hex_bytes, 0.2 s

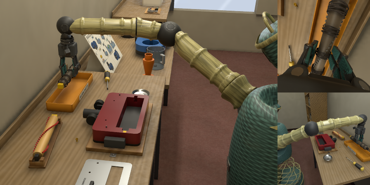R -329 665 1561, 0 100 -1, -99 0 13, 46. Camera 744, 1 44 90, 100 -2 0

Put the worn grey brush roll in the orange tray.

80080380B800800800AB4
